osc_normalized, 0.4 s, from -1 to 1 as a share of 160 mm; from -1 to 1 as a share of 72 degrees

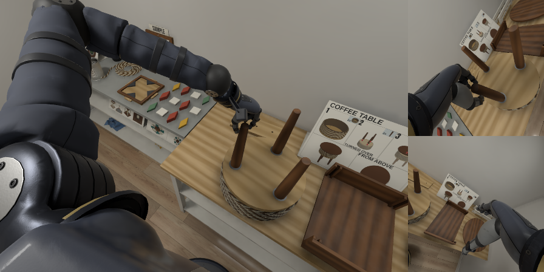R 442 -303 1451, 0 0 -100, 100 0 0, 96, tips 15 -12 123, 21 106 124, 4 106 125, -13 107 122, -28 104 102. L 510 188 1172, -1 0 -100, -86 52 1, 19, tips 15 -23 124, 15 -70 126, 7 -44 74, -10 -40 66, -21 -39 59. Base. Head 37 52. Camera 110 46 1642, 49 37 -78, 60 -80 0

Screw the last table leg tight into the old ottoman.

[0.000, 0.000, 0.000, 0.000, 0.000, 0.000, -1.00, 0.000, 0.000, 0.000, 0.000, 0.000, 0.000, 0.000, 0.000, 0.000, 0.000, 0.000, 0.000, 0.000, 0.000, 0.000, -0.003, 0.002, 0.001, 0.001, 0.000, 0.523, 0.61, 0.000, 0.000, 0.000, 0.000, 0.000, 0.000, 0.000, 0.000, 0.000, 0.000, 0.000, 0.000, 0.000, 0.000, 0.000, 0.000, 0.000, 0.000, 0.000, 0.000]
